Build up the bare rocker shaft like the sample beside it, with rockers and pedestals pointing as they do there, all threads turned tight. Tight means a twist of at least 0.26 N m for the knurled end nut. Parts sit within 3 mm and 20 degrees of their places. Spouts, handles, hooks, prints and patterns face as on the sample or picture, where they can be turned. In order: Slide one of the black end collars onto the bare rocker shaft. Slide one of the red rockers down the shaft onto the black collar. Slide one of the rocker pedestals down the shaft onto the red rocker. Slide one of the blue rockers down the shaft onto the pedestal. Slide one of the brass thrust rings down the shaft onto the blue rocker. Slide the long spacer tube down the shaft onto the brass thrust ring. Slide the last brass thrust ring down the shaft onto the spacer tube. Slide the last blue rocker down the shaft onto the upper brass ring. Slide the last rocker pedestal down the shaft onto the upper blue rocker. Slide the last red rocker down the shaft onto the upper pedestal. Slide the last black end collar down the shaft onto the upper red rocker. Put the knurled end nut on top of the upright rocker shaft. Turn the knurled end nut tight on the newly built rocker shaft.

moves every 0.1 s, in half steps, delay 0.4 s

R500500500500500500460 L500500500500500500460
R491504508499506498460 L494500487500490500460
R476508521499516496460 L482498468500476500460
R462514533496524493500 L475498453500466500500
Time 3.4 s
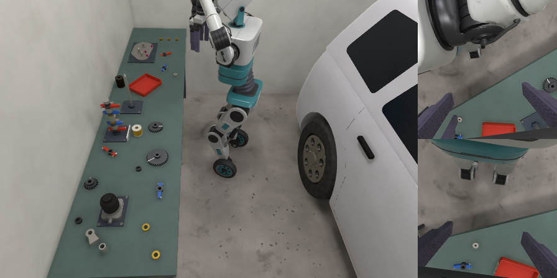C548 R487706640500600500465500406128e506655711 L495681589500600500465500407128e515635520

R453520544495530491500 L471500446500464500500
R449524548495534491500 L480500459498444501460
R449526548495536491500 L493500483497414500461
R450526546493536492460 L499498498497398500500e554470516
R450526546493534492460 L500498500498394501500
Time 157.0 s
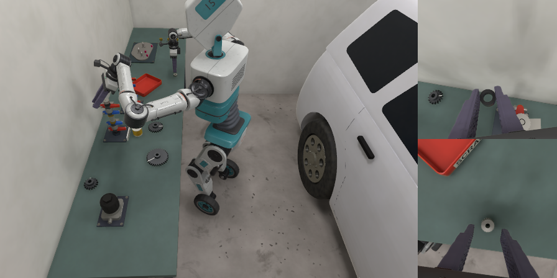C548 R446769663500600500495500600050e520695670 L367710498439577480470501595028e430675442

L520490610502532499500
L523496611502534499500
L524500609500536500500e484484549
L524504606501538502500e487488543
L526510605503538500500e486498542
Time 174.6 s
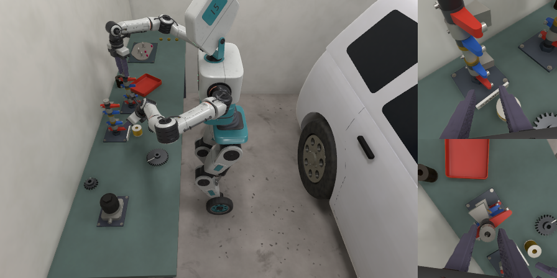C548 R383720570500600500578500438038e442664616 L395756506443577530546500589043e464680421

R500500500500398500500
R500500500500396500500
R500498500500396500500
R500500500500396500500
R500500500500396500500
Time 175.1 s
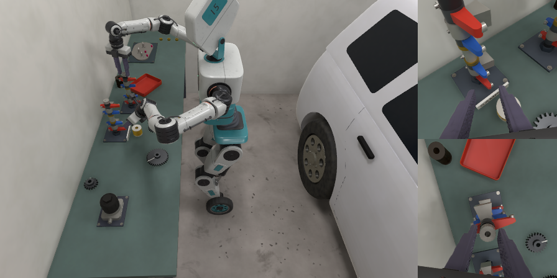C548 R383720570500600500599500486038e441666616 L395756506443577530546500589043e464680421

R500500500500396500500
R500500500498396501500
R500500500498396501500
R498500501500398500500
R500500500500398500500
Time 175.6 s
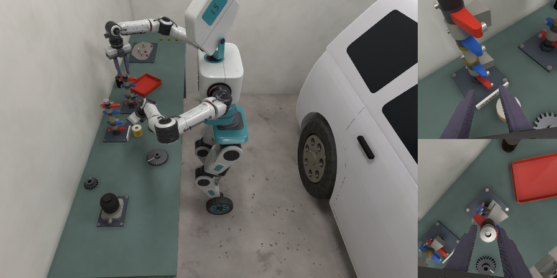C548 R383720570500600500565500576038e441668616 L395756506443577530546500589043e464680421

R502502499500396500500
R501500502500396500500
R500500500500396500500
R500500500500396500500
R500500500500396500500
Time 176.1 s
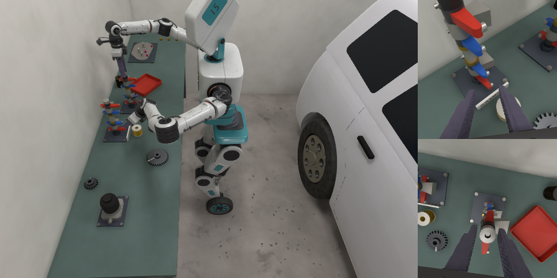C548 R383720570500600500473500596038e440670616 L395756506443577530546500589043e464680421

R500500500500396500500
R500500500500396500500
R500500500500396500500
R500500500500396500500
R500500500500396500500e501498502
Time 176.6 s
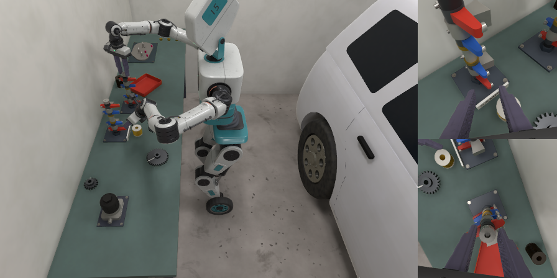C548 R383720570500600500404500529038e440671616 L395756506443577530546500589043e464680421

R500500500500396500500
R500500500500396500500
R500500500500398500500
R500500500500398500500
R498500501500396500500
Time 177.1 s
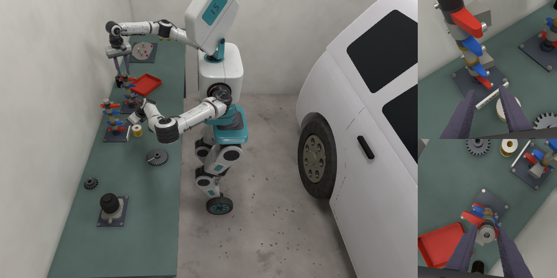C548 R383720570500600500424500435038e440671616 L395756506443577530546500589043e464680421

R498500501500396500500
R500500500500396500500
R502500499500420500500
R500500500501462502500
hold
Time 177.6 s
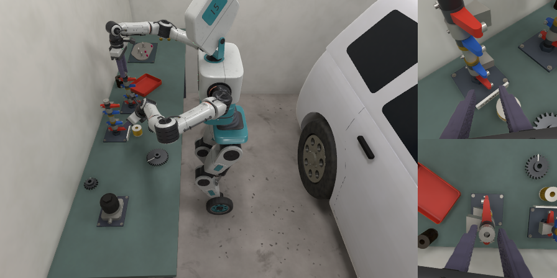C548 R383720570500600500512500401038e439672616 L395756506443577530546500589043e464680421

R500500500500500500500
R500500500500500500462
hold
hold
hold
